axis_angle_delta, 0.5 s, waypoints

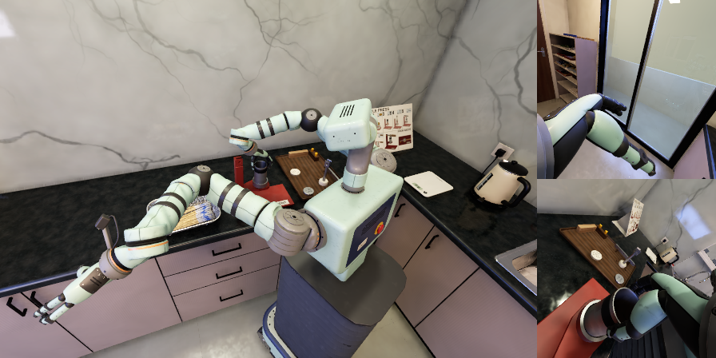R 482 -29 219, 0 0 -100, -39 -92 0, 51, tips 11 7 105, 18 71 105, 3 71 105. L 243 709 396, 67 47 -57, 58 -82 0, 81, tips 13 10 103, 18 -89 104, 3 -90 105. Base. Camera -205 583 918, 55 -53 -64, -67 -74 5

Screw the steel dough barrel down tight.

right position: 0.0 0.0 0.0; rotation: -0.01 0.01 -1.00 25.5; gripper: 3.6; thumb: 0.7 2.0 -0.2; index: -0.1 -1.3 -0.1; middle: 0.0 -0.6 -0.1
left position: 0.0 0.0 0.0; rotation: -0.88 0.47 0.05 0.1
base: 0.0 0.0 0.0
